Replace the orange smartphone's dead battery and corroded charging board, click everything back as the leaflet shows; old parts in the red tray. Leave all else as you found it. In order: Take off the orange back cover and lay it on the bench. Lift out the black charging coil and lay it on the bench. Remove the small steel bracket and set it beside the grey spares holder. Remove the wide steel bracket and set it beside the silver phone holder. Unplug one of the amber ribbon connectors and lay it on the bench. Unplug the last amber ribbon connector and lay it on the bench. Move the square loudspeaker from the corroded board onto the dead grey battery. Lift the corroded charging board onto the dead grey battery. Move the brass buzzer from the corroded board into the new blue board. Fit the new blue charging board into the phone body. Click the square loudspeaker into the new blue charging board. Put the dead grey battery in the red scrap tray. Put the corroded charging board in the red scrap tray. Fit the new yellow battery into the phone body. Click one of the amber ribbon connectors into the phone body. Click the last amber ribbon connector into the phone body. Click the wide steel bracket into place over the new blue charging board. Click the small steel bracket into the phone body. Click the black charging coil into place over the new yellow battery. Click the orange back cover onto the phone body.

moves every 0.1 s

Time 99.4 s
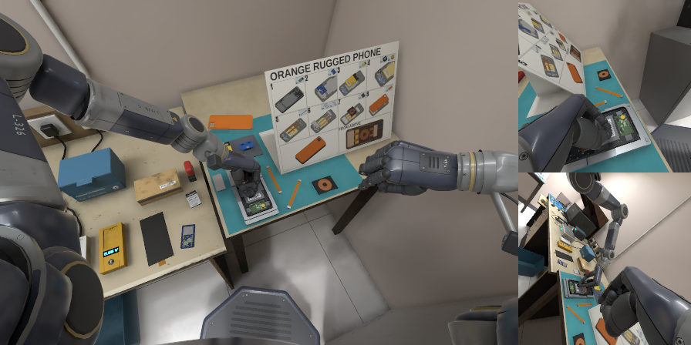C556 R552596306463589527412457521000t521544580i517548624m506543574r490540566l478539560e623586222 L496642328515590460410495457000t514460624i517448625m506455562r490457555l478458551e419538314 E506556

hold
L499499499
L499498499t502494498i501506498m500501502r500501501l501501501
L499497499t501500499i500499499m500503504r500502504l501502503
L500496499t501505500i499493500m500501509r500501506l501502505
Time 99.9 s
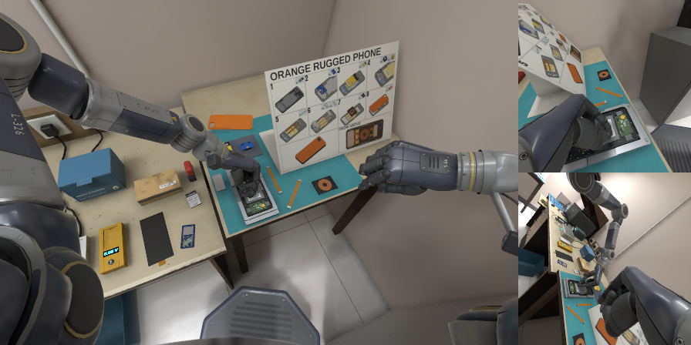C556 R553596306463589527412457521000t521544580i517548624m506543574r490540566l478539560e623586222 L495642328515591460410495457000t515460624i517448625m506457565r490458558l479459553e419537314 E506556

L500495499t500506500i498492500m500499507r500502506l501502507
L500494499t500506501m500500507l500501505
Lr500500502l500501504
L499498499m500501503r500500502
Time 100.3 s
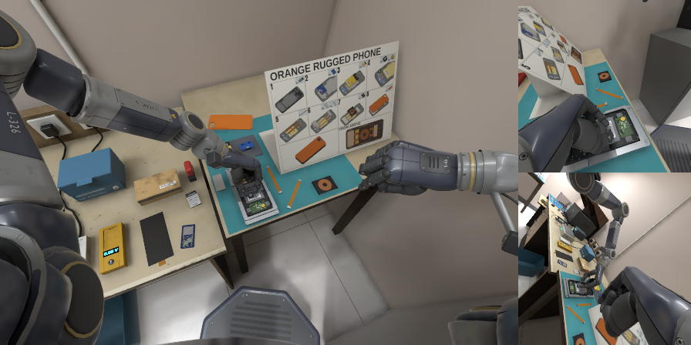C556 R552596306463589527412457521000t521544580i517548624m506543574r490540566l478539560e623586222 L496640328515591460410495457003t515466624i516441625m506457573r490459563l479461559e419536314 E506556

Li500499500
Lr500500502
Lt500504500i499496500r500500502
L502498495501501499500t500510500i499489500
L505497490501502498500
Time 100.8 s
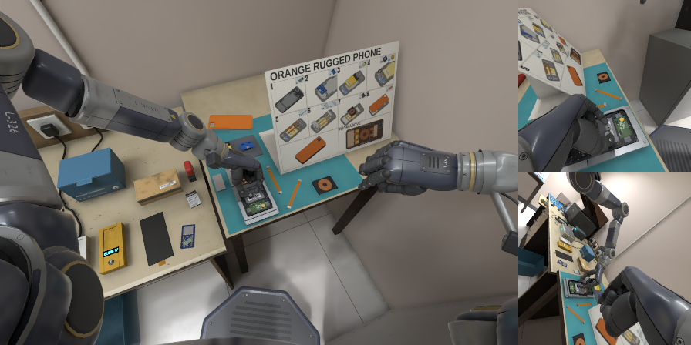C556 R552596306463589527412457521000t521544580i517548624m506543574r490540566l478539560e623586222 L496639326515591460410497458012t515473625i515434625m506457574r490459566l479461560e419536313 E506556

L509498485501504497500
L511501483502505496500
L508505486501504498500
L504508492
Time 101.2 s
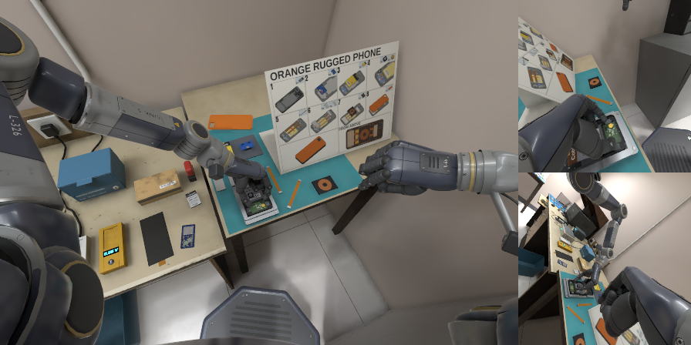C556 R553596306463589527412457521000t521544580i517548624m506543574r490540566l478539560e623586223 L500641321516591461407500463019t515477624i515429625m506457574r490459566l479461560e418538314 E506556

hold
hold
L499500499
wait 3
L499504499
